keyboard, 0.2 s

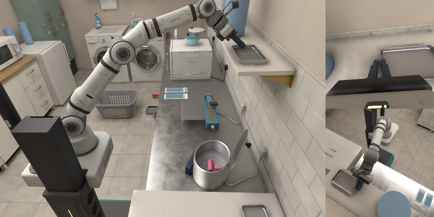R 325 319 910, 74 67 -5, -7 0 -100, 12. Camera 918, -3 58 82, 100 6 0

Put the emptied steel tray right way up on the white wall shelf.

> a1 r2 z18
